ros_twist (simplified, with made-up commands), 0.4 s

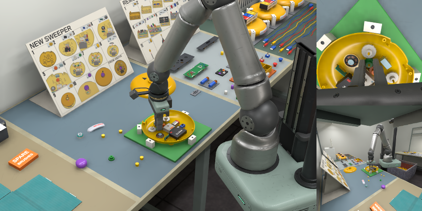R 239 -311 36, 0 0 -100, -11 -99 0, 15. Base. Camera 764 989 1112, -30 -76 -58, -93 37 0

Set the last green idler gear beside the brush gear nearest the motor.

twist: {linear: {x: 0.035, y: 0.013, z: 0.070}, angular: {x: -0.01, y: 0.00, z: -0.26}}
gripper: {position: 0.015}
cmd_vel: {linear: {x: 0.000, y: 0.000}, angular: {z: 0.000}}
